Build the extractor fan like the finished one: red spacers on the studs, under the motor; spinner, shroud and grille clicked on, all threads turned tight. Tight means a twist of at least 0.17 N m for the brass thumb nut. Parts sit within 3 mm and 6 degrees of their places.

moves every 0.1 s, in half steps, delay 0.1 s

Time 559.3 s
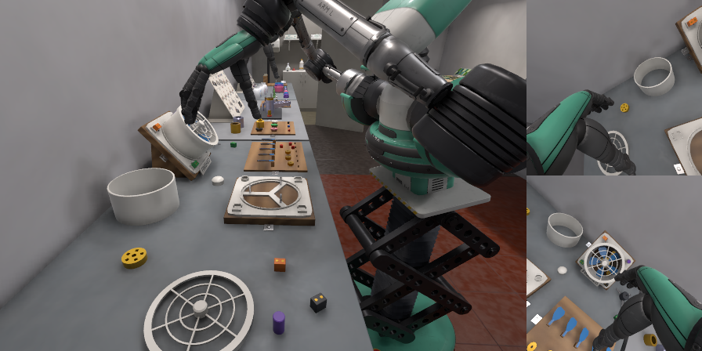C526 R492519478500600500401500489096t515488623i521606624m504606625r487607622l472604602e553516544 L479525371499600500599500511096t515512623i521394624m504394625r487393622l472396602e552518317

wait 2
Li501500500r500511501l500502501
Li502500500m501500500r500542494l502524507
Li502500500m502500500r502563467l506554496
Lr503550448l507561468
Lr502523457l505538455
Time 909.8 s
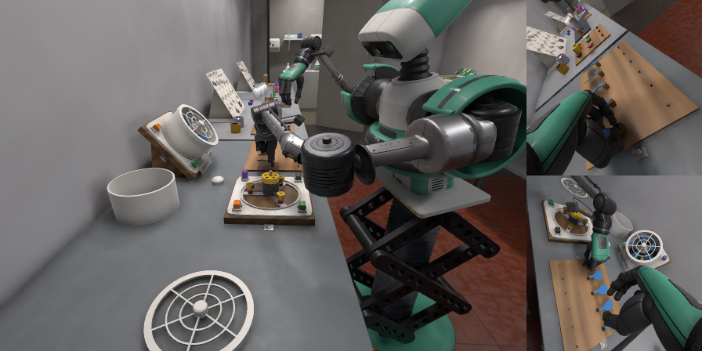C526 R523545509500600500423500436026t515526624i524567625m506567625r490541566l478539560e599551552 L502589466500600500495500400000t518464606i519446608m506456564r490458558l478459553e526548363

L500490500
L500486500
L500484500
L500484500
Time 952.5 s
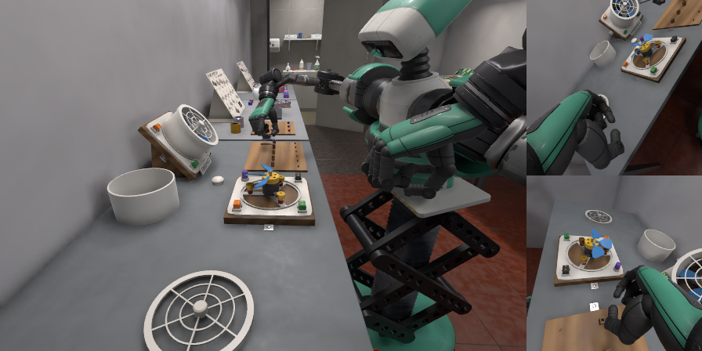C526 R503569467526595482442500418004t517533606i518561608m507543574r490540566l479539560e565534551 L543546330500600500587500451004t517467606i518440608m507457574r490460566l479461560e629546306

R508518603511460522500
R507520604509460521500
R507518604508460523500e540506508
R508520603506462522500e538508507
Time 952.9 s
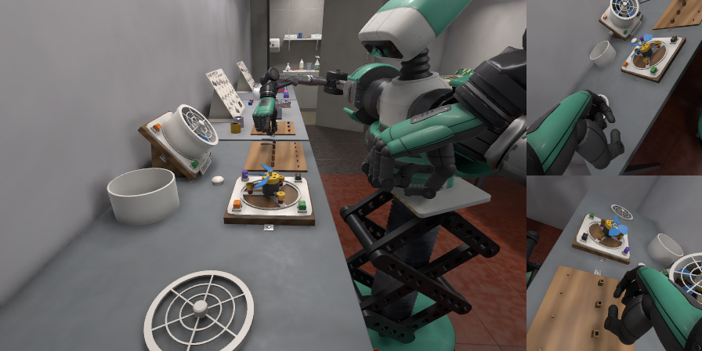C526 R504573489515599494467500406004t517533606i518561608m507543574r490540566l479539560e575534554 L543546330500600500587500451004t517467606i518440608m507457574r490460566l479461560e629546306

R506524591505466519500e531508504
R504526575504472517500e526506504
R503534546503482510500
R501536518
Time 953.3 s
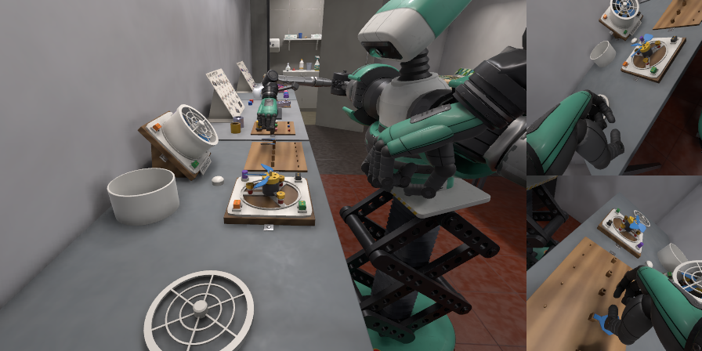C526 R505577508502600499491499400004t517533606i518561608m507543574r490540566l479539560e583536554 L543545330500600500587500451004t517467606i518440608m507457574r490460566l479461560e629546306

R499526502
hold
hold
hold
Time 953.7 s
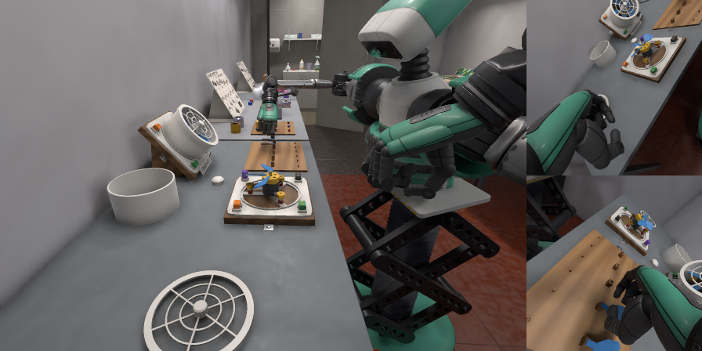C526 R505583511500600500494500400004t517533606i518561608m507543574r490540566l479539560e583536554 L543546330500600500587500451004t517467606i518440608m507457574r490460566l479461560e629546306

R501516498
R499534497
R499540497
R498534499
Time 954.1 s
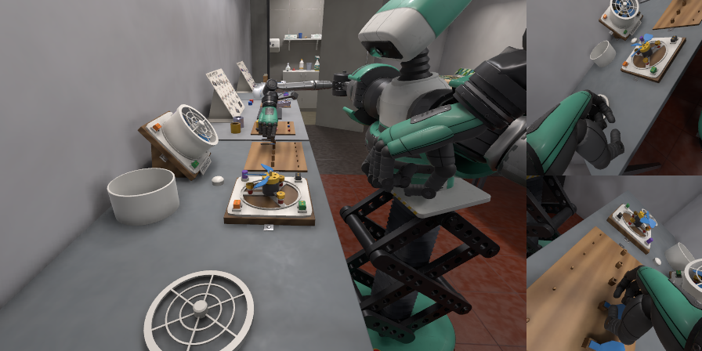C526 R505587510500600500494500400004t517533606i518561608m507543574r490540566l479539560e583536554 L543546330500600500587500451004t517467606i518440608m507457574r490460566l479461560e629546306

R500520500
hold
R500500500
hold
hold
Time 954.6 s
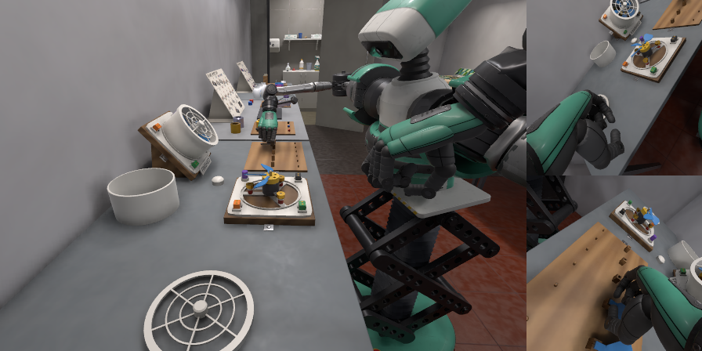C526 R505590510500600500494500400004t517533606i518561608m507543574r490540566l479539560e583536554 L543546330500600500587500451004t517467606i518440608m507457574r490460566l479461560e629546306

hold
Rt500505500i500495500
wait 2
Rt500498500i500495500
hold
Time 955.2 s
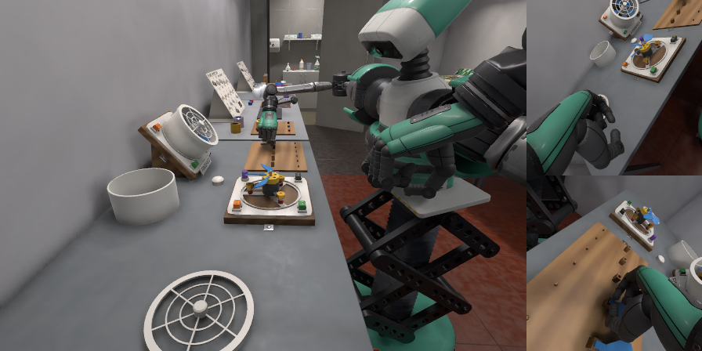C526 R505590510500600500494500400000t517536606i518557608m507543574r490540566l479539560e583536554 L543546330500600500587500451004t517467606i518440608m507457574r490460566l479461560e629546306

Rt500499499i500499499
Rt501503499i501498498m500500498r500500498l500501498
Rt501503499m500500497r500500497l500500497
Rt501504499i501497499m500500497r500500497
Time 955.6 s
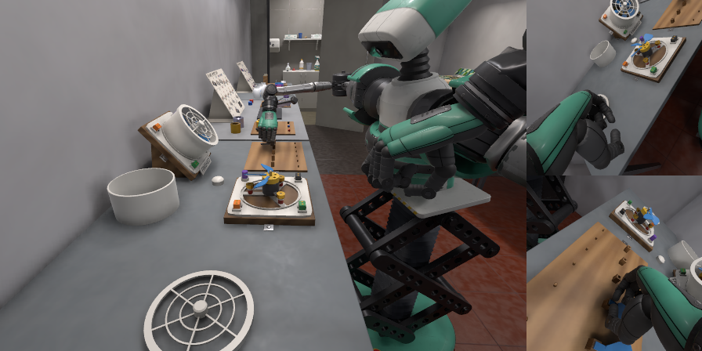C526 R505590510500600500494500400000t517535606i519555607m507543573r490540565l479539559e583536554 L543546330500600500587500451004t517467606i518440608m507457574r490460566l479461560e629546306

Ri500497499m500500497r500500497l501500497
Rm500500497r500500497
Rm500500497r500500497l501501498
Rt500504498m500500497r500500497l500500498
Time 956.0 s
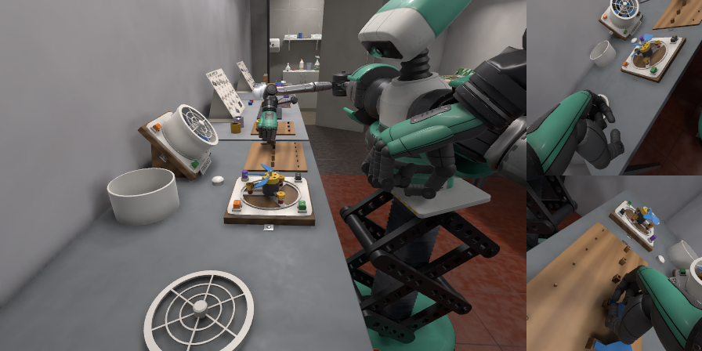C526 R505590510500600500494500400000t518535606i519554607m507543569r490540561l479539555e583536554 L543546330500600500587500451004t517467606i518440608m507457574r490460566l479461560e629546306

Rm500500497r500501498l500501498
hold
Rm500501498r500501499l500501499
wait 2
Rr499501499
hold
